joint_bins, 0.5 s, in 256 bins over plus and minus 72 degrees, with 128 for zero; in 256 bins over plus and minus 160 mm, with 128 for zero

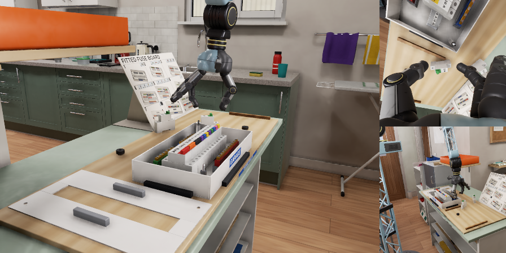R joints 34 71 -18 106 -90 -20 55, 447 -442 133, 9 -1 -100, 99 -8 9, 68, tips 0 -47 175, 30 119 162, 0 45 178, -30 118 162. Torso joints 961. Camera 584 564 352, -7 -96 -29, -100 7 2

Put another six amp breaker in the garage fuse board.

130 134 124 117 118 123 125 116 128 128 128 128 129 128 128 128 128 128 131 126 128
